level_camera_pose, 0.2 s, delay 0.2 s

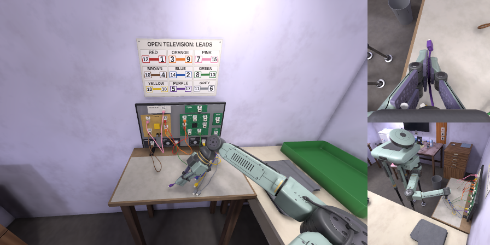R -16 507 391, -64 75 -17, -24 1 97, 2. Base. Head -3 27. Camera 562, 0 45 89, 100 0 0
R496627348436575483476501597002 B500500500 E500500

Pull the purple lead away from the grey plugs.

R493632348433574493490501599000
